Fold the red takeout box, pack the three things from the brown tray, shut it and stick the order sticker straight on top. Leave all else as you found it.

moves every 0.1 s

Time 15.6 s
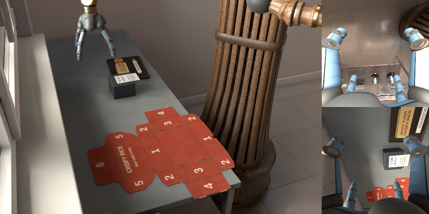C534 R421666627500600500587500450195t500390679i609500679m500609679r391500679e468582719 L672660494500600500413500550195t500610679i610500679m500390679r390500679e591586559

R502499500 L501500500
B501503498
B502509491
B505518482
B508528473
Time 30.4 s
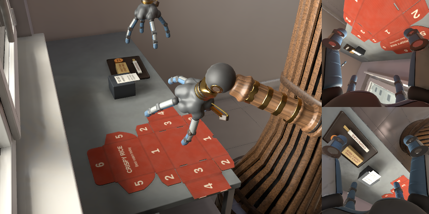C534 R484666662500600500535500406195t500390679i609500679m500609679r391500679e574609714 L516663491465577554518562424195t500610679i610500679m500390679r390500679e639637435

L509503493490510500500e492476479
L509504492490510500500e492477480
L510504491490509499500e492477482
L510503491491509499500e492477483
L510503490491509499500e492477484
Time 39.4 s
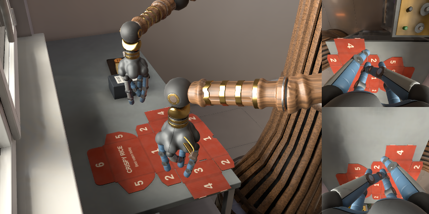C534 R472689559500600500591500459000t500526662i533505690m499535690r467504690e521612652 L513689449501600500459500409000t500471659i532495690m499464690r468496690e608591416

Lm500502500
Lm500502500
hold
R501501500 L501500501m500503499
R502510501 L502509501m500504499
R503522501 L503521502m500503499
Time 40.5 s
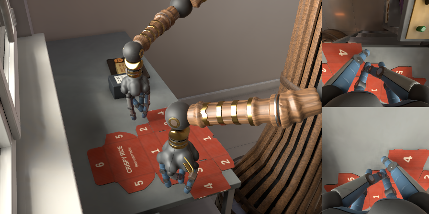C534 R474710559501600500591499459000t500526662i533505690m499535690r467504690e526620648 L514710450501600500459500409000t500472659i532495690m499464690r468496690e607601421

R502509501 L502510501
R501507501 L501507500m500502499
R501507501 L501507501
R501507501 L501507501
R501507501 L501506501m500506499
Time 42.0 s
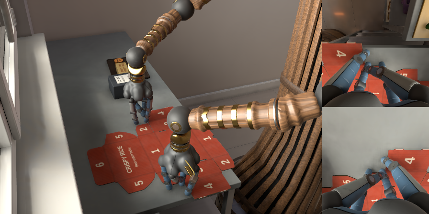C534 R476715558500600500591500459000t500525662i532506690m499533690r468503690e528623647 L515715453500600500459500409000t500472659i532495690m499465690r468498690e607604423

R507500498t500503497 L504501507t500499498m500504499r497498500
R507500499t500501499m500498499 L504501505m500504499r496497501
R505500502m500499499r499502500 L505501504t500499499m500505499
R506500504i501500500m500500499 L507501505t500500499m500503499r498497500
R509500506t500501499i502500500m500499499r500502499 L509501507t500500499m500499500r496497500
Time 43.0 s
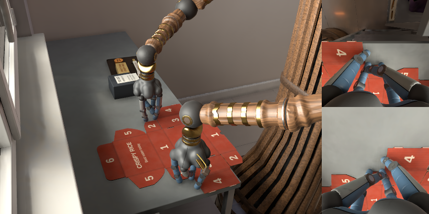C534 R486715563500600500591500459000t500526662i532505689m499533689r469504688e532626655 L524715460500600500459500409000t500473659i531495689m499466689r467495689e613605420

R517500511t500501499r499500501 L517500511
R516500511t500503497i500500501m500499500r499499501 L516500511i502500500m500501500r502499500
R514500510t500503496r499499501 L515500510r500499500
R512500508t500501499i499500500r499499501 L513500508
R510500507i498500499m501497499 L511500507r499500500
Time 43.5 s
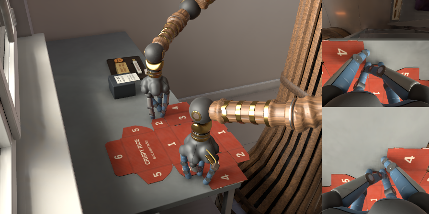C534 R494715568500600500591500459000t500526662i531505690m499534690r468504690e537628662 L533715465500600500459500409000t500472659i532495689m499466689r469495689e618606419

R507500505i500500499m501497499 L508500505t500499500i501499500m500502500
R505500503t500501499i501500500m501497499 L505500503i500499500r498501501
R503500502r499501500 L503500502
Rm500498500 Lm500503500
Lm500502500
Rm500499500r500501500 Lm500503500r498499500
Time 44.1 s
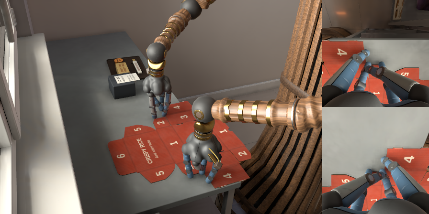C534 R496715570500600500591500459000t500525662i532505689m499534690r468503690e538628664 L534715466500600500459500409000t500472660i532494689m499465690r468497690e619606418

Lr497499500
R500500499 L501501499m500503500r498499500 B500500499
R500500497m500498499 L502501498t500497497 B499500497
R500500495500499500500 L503501496500499500500m500504499r499499500 B499501495
R500500493500498500500m500497499r500501499 L505501495500498500500 B499501494
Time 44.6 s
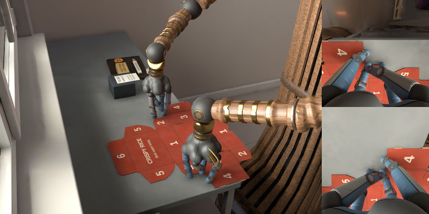C534 R496715570500600500591500458000t500526662i532505689m499534689r468503690e539628664 L534715466501600500458500409000t500472660i532494689m499465690r467496690e619606418

R499500491500498500500 L506501493t500499498 B498501492
R499500488500498500500t500502498m500498500 L506500491499498500500t500499499r500499500 B497501490
R499500487500497501500r499500501 L508500490499497500500m501505499r501499500 B497501488
R498500485500497501500r502500500 L509501489499497500500t500498498 B497501486
R498500483500497500500t500501499r501500500 L509501487500497500500t500499498m501505499 B497502484
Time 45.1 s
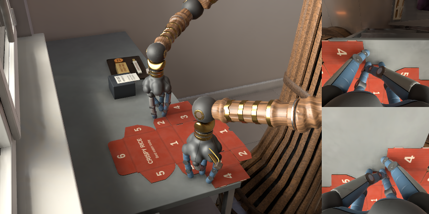C534 R496715569500600500591500459000t500526662i532505689m499534690r469504689e540627662 L535715466500600500459500409000t500473660i532494689m499466690r468496689e619606417

R498500482500497500500r499500500 L510500486500497500500m501505498 B497502483
R497500481500496501500 L511500485499496500500t500499499e509496495 B496502482
R497500479499496501500 L511500484499496500500i499500500 B496502480
R497500478499496500500 L512500483500496500500t500498498i500501500m500501499 B496502479
R497500478500496500500m500497499 L512500483500496500500m500499500r500501501 B495502479
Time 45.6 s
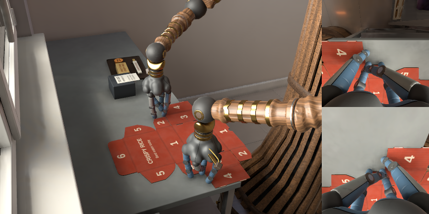C534 R496715569501600500591499459000t500525662i532505689m499534690r469504689e544626660 L534715466500600500459500409000t500473660i532494689m499467689r468495689e617604416

R497500477500496501500m500497499 L512500482500496499500m500501499 B495503478
R497500476500495501500r500499500 L513500482499495499500m500501500 B495503477
R497500475500495501500 L513501482499495500500m500501500r502501500 B495503477
R497500475499496500500m500498500 L513500482500495500500m500499500r503501499 B495502477
R497500475499496500500 L514500481500495500500i499500500m500502499r505502498 B495502477
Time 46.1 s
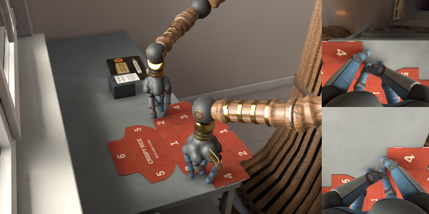C534 R496715569501600500591499459000t500525662i531505689m499533690r469503689e549625657 L535715466500600500459500409000t500472659i531495689m499466689r474496689e616603415

R496500476500495501500e488493476 L513500482500495500500r500501499 B495502477
R497500477500495501500m499499500r499500501 L513500482500496500500t500499499m500501500r491500502 B495503477
R497500477500496500500 L513500483500496500500i501499501 B495503477
R497500477500496500500m500498499 L513500483499495500500t500498499 B496503478
R497500478499495501500r499501500 L512500484499496500500r493500501 B496502479
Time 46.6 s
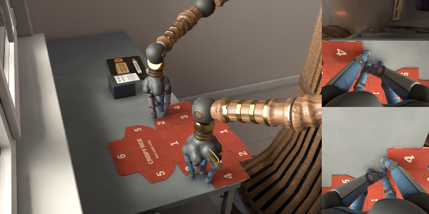C534 R496715569501600501591500459000t500525662i532505689m499534690r469503690e553622653 L534715466500600500459500409000t500472659i530494690m499465689r473497689e615602414

R497500479499496501500m500499499r499501500 L511500485500496500500i503500500r501500499 B496502480
R498500481500496500500m500499500r497501500 L511500486500496500500m500502500 B496502481
R498500482500496500500m500499500 L511500487500496500500i505500501m500502500r493500501 B496502482
R498500483500497501500 L510500487500497500500i502500500r489500502 B496502483
R498500485500498501500 L509500489500497500500 B497502485
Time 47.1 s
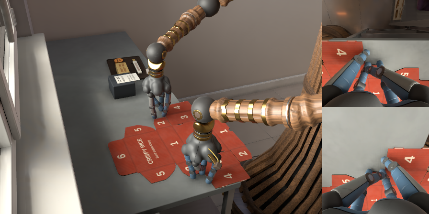C534 R496715569500600500591500459000t500526662i532505689m499534690r468504689e557620650 L534715466501600500459500409000t500471659i532495690m499465689r477497688e613601414

R499500487500498500500m500498500 L508500491m500503500 B497501487
R499500489500497500500t500502499m500497500 L506500492500498500500 B497501488
R499500491m500496500 L506500493500498500500t500499499m500504500 B498501490
R499500493500499501500t500501499 L505500495500498501500t500499499e502498498 B499501492
R500500495500499501500t500504496m501497499 L504500497t500499499i499500500 B499500494
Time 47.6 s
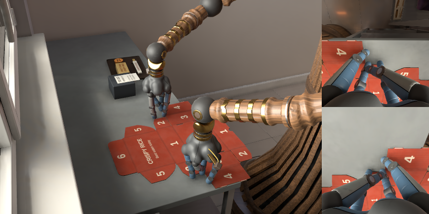C534 R496715569500600500591500458000t500525663i532505689m499535691r467504690e560619648 L534715466501600500459500409000t500472660i533495690m500466690r476497688e612600413

R500500497500499500500t500504496m500495498r501499500e497496494 L502500498t500499499 B499500496
Rm501495498
L501501501t500499499i499500500m499504499
Rt500503497m500498499
Rm500499499 Lt500500499m499505498
Rt500503497r501500500
R501500501t500503497m500499499
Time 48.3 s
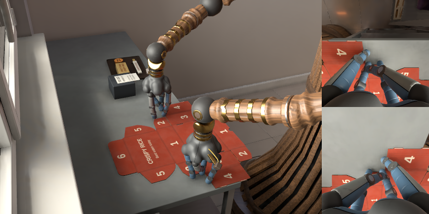C534 R496715569500600500591500459000t500528660i532505689m499534689r467504690e560618648 L534715466501600500458500409000t500473660i531495690m499467689r476497688e612599413

Rt500503497m500497499 Lt500499498m500499500
Rt500503497m500498500 Lm500496500
Rt500503497 Lt500500499m500495500
Lt500499499m500494501
R501499501m500495499 L501499501500500500500t500504504m500501500
Rr501499500 Lt500499501i501500500m500497501
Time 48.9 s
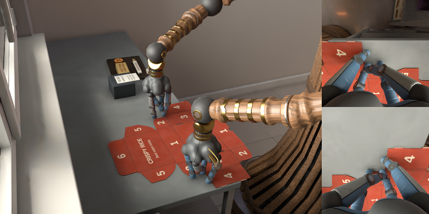C534 R496715569500600500591500459000t500528660i532505689m499534689r468504690e560618648 L535715466501600500458500409000t500473659i531495690m499463689r476497688e612599413

R500492501 L500491500t500502503
R499480501 L499479500t500500501m500497501
R507474502499506501500 L492476511501505499500t500497498m500506500
R521477504497515503500r500501500 L484483528502513496500t500497498m500506500
R533487506496523504500t500502497 L477491540503518494500t500497497m500506499
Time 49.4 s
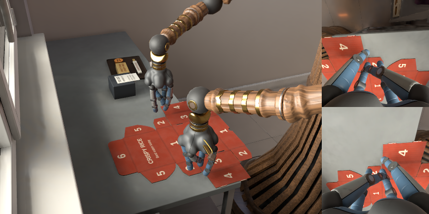C534 R498707570499600499588501452000t500528660i532505689m499534689r469503690e562619655 L532708469502600501453502412000t500473661i532495689m499463690r476497688e605595414

R542495507495528504500 L475496545503520494500t500499499m500503499
R546499506494531504500t500501498m500500499e536531526 L475499546504520494500m500503499
R547499505494531504500t500500499 L476500546505520494500t500498498m500502500
R547499504493531504500m500498499 L476499545506520495500t500497498
R547500505492530503500t500501500m500499500 L477499545507520496500e457505537
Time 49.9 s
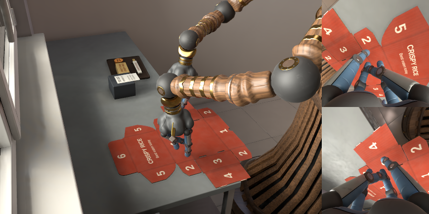C534 R520704572487599492550499413000t500527659i532505689m499534688r468504690e584637670 L518707494516599505424516436000t500472660i532495689m499464690r476497688e579597430

R546500504491530502500 L478500542506519496500t500499499m500504499
R544500503491529502500e553531505 L480500538506517497500
R543501499491529501500e540519507 L485504529505512497500
R543502494491530499500m500498500e537516502 L491509518503507499500m500503499
R542503491491530498500 L496513508501503500500
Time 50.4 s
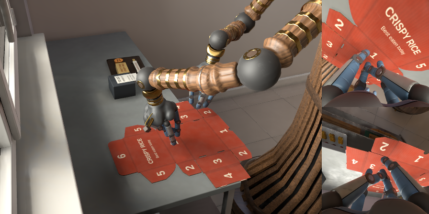C534 R546704572475596484489481402000t500528660i532505689m499534689r468504690e612652674 L507709514526596509410528465000t500472660i532495689m499465690r476497688e564600447

R541504488490529498500t500501499m500496500 L500515502m500501500
R541504487489529498500m500495500 L501516501
R541503487489529498500m500494499 L501516500500500501500
R540503487489529497500t500501499m500498500 L501512500
R540504487488529497500t500501499 Lm500503499r492500501
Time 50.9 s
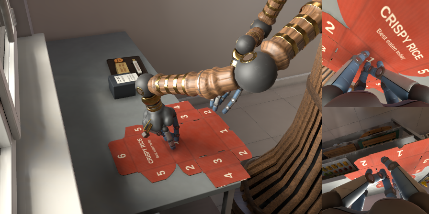C534 R568706565468593480439464430000t500527660i532505689m499534690r468504690e632658673 L507715514526596509410528466000t500472660i531491689m499463690r476495688e563604450

R536506488488527497500 Li502505501r491501501
R530508490489524497500m500497499 Li502506501m500503500r489502502
R525511492490521497500t500501499e498497509 Li502507501r488502501
R517519494492512501500e476490516 Lr487503501
R509527497496504504500m500499500e462485517 Li502508501m500505499r486503501
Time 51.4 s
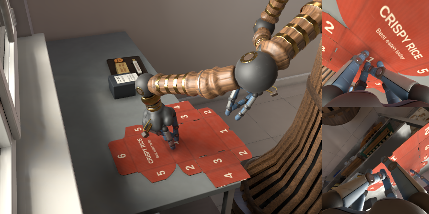C534 R584712559461589476417455468000t500527660i532505689m499535690r468504690e633657677 L506715514526596510410528466000t500473661i531491689m499462691r474495688e563604450

R505530498497500506500e456484513 Lt500499499i502509501m500503499r490503501
R503528499497499506500e456484507 Li503510501r491504502
R502526500497499505500e458485501 L503509502i504510501m500504499r490504502
R501525500498500505500m500497499e458485495 Li505511501r489504503
R500525499498500504500t500502499m500496499e456486489 Li505512501r489505503
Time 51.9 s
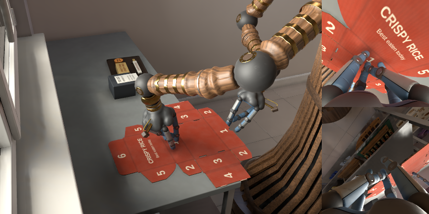C534 R585726558452584473421446471000t500527660i532505689m499536690r468504690e610649679 L507715514527596509410528466000t500473661i530491689m499464690r471495686e563604451

R493530496498499503500m500497500e470493486 Lr491505504
R484537493499499503500t500501499m500498500e491502485 Li505512501r488505504
R483534494t500502499m500496499 Li505513501r490505504
R486525495t500501499m500496499 Li503514501
R491514497t500501499 Lt500500499i504514502
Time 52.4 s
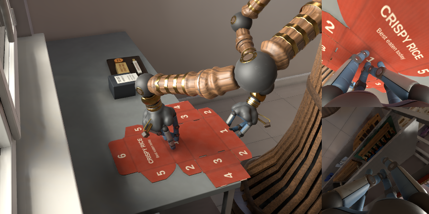C534 R578745555448580472425441471000t500528661i532505689m499536690r468504690e604649671 L507715515527596510410528466000t500473661i532492689m499464690r474496687e563604451

Rt500502498m500497499
Rt500501499 Lt500498498i504514501
Li505515501r488505504
R500499500m500499500 Lt500497497i509515501r487505504
R496492499 Lt500498498i506516501r482505504
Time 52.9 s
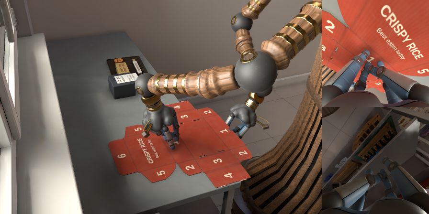C534 R577746555448580471425441471000t500528660i532505689m499536690r468504690e604650671 L507715515527596510410528466000t500473660i531494690m499464690r475496688e563604451

R491483497 Lt500498498r482505504
R493472498 Lr481505503
R499462499m500497499 Li508512501r481504503
R500458500m500496499
R499457500500500499500 Li509511501r480504503
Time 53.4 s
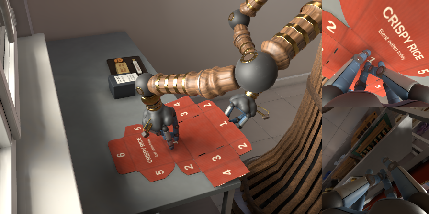C534 R575730554448581471424441471000t500528660i532505689m499535690r468504690e601646674 L506715515526596510410528466000t500473660i530497689m499464690r471497689e563604450

R496456499501500498500m500496499e489491505 Li508510501m500502499
R493457497501500497500e488493501 Li509509502r479504503
R489458495501500497500t500500499m501496499e489494498 Lr480504504
R486459495502501497500m501495499e489495495 Li509508503m500501500r482504504
R483460493502501497500t500499500m500497499 Lm500499500r481504504
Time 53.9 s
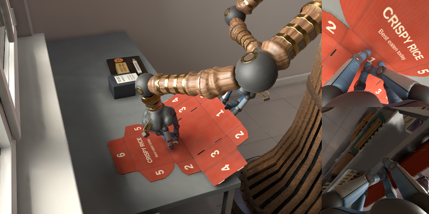C534 R571708553452583472422445470000t500527660i532505689m499534690r468504690e595642675 L506714515526596510410528466000t500472660i530497689m499465690r471496689e563604450

R480461492501500497500m500499499 Li509507502r478505503
R477464491501500496500t500501499m500499499 Lm500501500
R475466490501500496500 Li510506502r477505503
R472468489501500497500m500501500e481494483 Lt500503503i512506502r479505504
R470471489502500497500t500501499m500498500e478491482 Lt500502503r478505504
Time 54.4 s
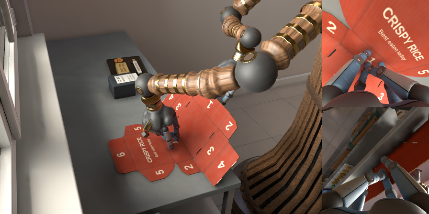C534 R558687547459588475418452469000t500527660i532505689m499533689r468504690e587640668 L506715514526596510410528466000t500472660i529497689m499463690r470496689e563604450

R467475488502500496500e478490481 Li513505503m500502500
R465478487501500497500e478488481 Lt500499499i512505503m500502500r476505504
R464481487501500497500m500499500e477486481 Lt500496496i513505503m500503500
R463484487501500496500e476484481 Lm500505499r476506503
R461488486501500497500e477484481 Lt500499499i514504502r476506503
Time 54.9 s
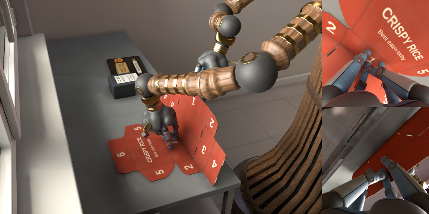C534 R538675540466591478414460468000t500527660i532505689m499533689r468504690e574633656 L506714514526596510410528466000t500473661i529496689m499463691r468496690e564604450

R461492485500500498500m500499499e480484482 Lt500499499m500504499
R466496487500500499500 Li515504503r479506502
R472499491 Lt500499499i513504503m500503499r477507502
R483500495m501499500 Li514504503r478507502
Li516503503r481507502
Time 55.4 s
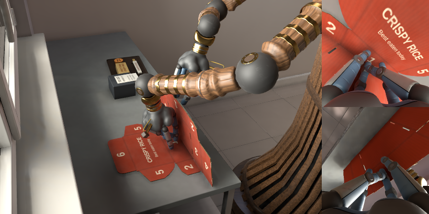C534 R522674534469593479413463467000t500527660i532505689m499532688r468504690e566627648 L506714514526596511410528466000t500474662i529496689m499465690r465496691e564604450

Li517503503
R502500501m500498500 Li517503503
R510500504m500500501 Li518503503r479507502
R520500508499500501500 Li518502503
R532502513499500502500m500499500e514511516
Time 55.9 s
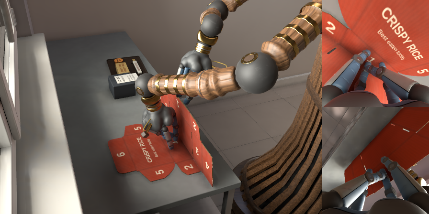C534 R526674535468592478414462467000t500526660i532505689m499534690r468504690e569629651 L506714515526596511410528466000t500474661i530496689m499465690r465496691e564604450

R541505517500500502500m500499500e518514519 Lr479508501
R545510518499500503500t500501499m500498499e523518520 Li518502503
R545516517499500504500m500499499e526518522 Li518502503r482508501
R543521517499500504500e527516522 Lr484508500
R540526516499500504500m500502500e526514522 Lr485508500
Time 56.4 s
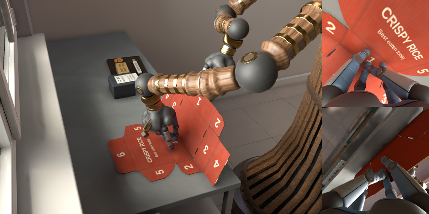C534 R549680544461589476417455468000t500527660i532505689m499534689r468504690e582638663 L506714515526596510410528467000t500474661i534495690m499465690r463496691e564604450

R537530514499500503500m500504501e524511521 Li515502502r483508500
R534532513499500503500m500504501e521508519 Lr492507499
R527529510499500503500t500502499m500503501e515505515 Li514501502r492507500
R520523508499500502500t500502498m500496499 Lr493507501
R511513505t500503498m500495499 Li516501503r495507502
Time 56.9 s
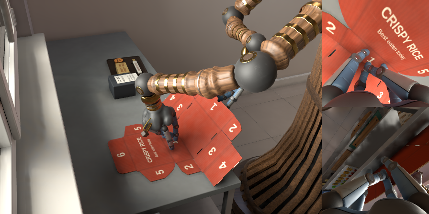C534 R564694550455585473420448470000t500528660i532505689m499538690r468504690e593642673 L506714515526596509410528467000t500474661i534495689m499465690r458497688e563604450

Rt500502499m500493499 Lr496507502
Rt500502499m500493499 Li513501503r497507502
Rt500500501m500494499 Li512501502r497507502
Rt500501499m500498500 Lr498507502
R501500500t500501499 Li509501501r498507501
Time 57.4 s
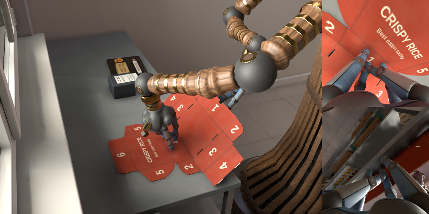C534 R566697551455585473420449470000t500529660i532505689m499535690r468504690e593642673 L506714515526596510410528467000t500474661i535495691m499465690r462497690e563604450

R504502501t500499500m500498499 Li504501501
R513508505500500501500t500500499m500496499 Li504501500r499506500
R523510508500501503500m500497499 Li512501501r502506500
R530503507500501503500m500499500 Li511501501r504507500
R530490502501501503500 L505508499
